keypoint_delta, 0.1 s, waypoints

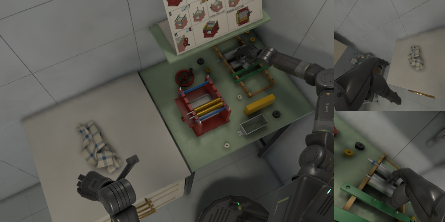R 347 1297 872, -5 99 10, -46 -11 88, 40, tips 15 19 124, 24 75 125, 6 73 125, -10 40 66, -21 39 60. L -232 941 172, 0 100 0, 89 0 -45, 96, tips 15 12 123, 21 -106 124, 4 -106 125, -13 -107 122, -28 -104 102. Base. Camera 1329, -3 91 42, 100 3 0

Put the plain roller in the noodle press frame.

R501502501500501495495500503t500500500m500504501l499500500 L499500501 B500500500
